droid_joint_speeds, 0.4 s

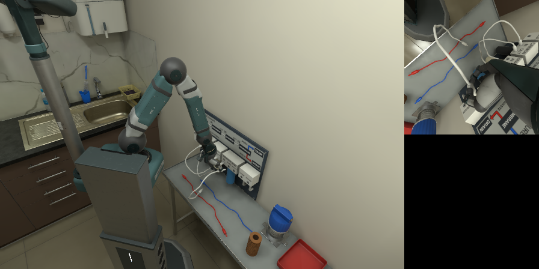R joints 61 27 137 -7 -112, 227 -371 1076, -24 -72 -66, 62 41 -67, 2, tips 17 34 107, 22 57 108, 7 45 62. Torso joints 859. Base. Camera -619 -429 1933, 79 15 -59, 21 -98 3

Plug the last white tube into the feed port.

[-0.58, -0.05, 0.06, -0.02, 0.02, 1.00, 0.000, 0.000, 0.000, 0.000, 0.000, 0.000, 0.000, 0.000, 0.000, 0.000, 0.000, 0.000, 0.000]
